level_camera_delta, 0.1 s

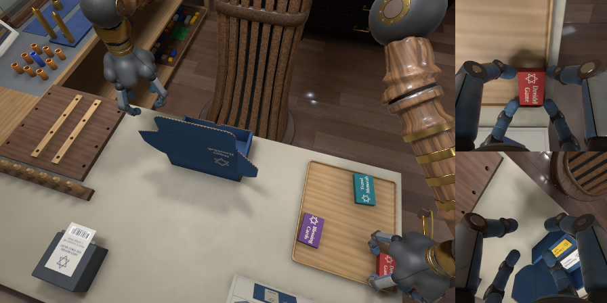R -257 585 501, -1 100 0, 93 1 -37, 67, tips 0 -43 178, 44 0 179, 0 43 179, -43 0 179. L 405 723 49, 0 100 0, 88 0 47, 74, tips 0 47 178, 47 0 178, 0 -47 178, -46 0 178. Base. Camera 1555, -1 88 48, 100 2 0

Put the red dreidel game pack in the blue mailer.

R500500500500500500501t500500500i500500500m500500500r500500500 L491500505500500500499t500501501i501500501m500499501r499500501
